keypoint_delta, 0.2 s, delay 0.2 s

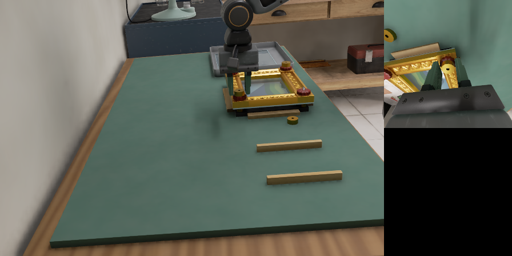R 92 359 997, 0 100 0, -100 0 2, 31. Base. Camera 448, -3 42 91, 100 8 0

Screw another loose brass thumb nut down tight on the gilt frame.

R500500500479500542521500458
